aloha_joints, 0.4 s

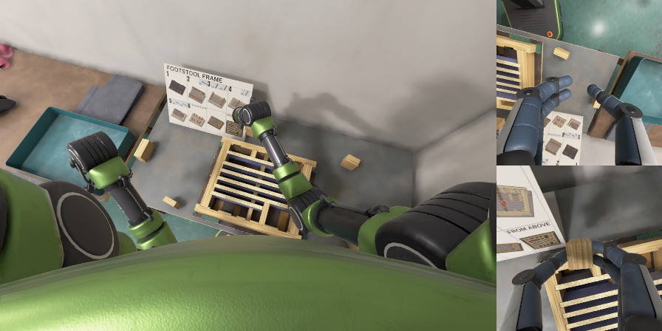R joints -25 12 86 12 -60 129, 585 -9 974, 27 -21 -94, -41 -91 9, 30, tips 0 -23 144, 12 24 147, -12 24 146. L joints 31 -14 140 -30 -97 -141, 304 419 1114, 0 0 -100, 15 99 0, 22, tips 0 21 146, 12 -18 146, -12 -19 147. Torso joints 799. Base. Head 0 69. Camera 89 1 1778, 36 0 -93, 0 -100 0
[0.543, -0.239, 2.437, -0.520, -1.688, -2.467, 0.17, 0.000, 0.021, 0.146, 0.012, -0.018, 0.146, -0.012, -0.019, 0.147, -0.437, 0.205, 1.503, 0.215, -1.055, 2.253, 0.24, 0.000, -0.023, 0.144, 0.012, 0.024, 0.147, -0.012, 0.024, 0.146, 0.799, 0.000, 0.000, 0.000, -0.002, 1.201]

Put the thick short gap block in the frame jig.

[0.542, -0.238, 2.436, -0.521, -1.689, -2.466, 0.17, 0.000, 0.021, 0.146, 0.012, -0.018, 0.146, -0.012, -0.019, 0.147, -0.671, 0.170, 1.465, 0.045, -0.984, 2.388, 0.12, 0.000, -0.001, 0.136, 0.012, 0.003, 0.140, -0.012, 0.004, 0.139, 0.799, 0.000, 0.000, 0.000, -0.001, 1.200]
